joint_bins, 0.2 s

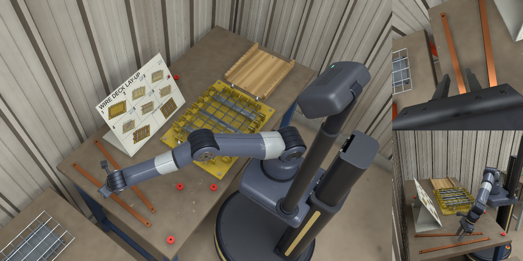R joints -51 76 30 -28 57 63, 588 514 907, 50 -1 -87, -1 -100 0, 40. Torso joints 551. Base. Camera -95 801 2220, 35 -46 -81, -80 -61 0

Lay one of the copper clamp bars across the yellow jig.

128 131 127 127 126 129 93 128 128 128 128
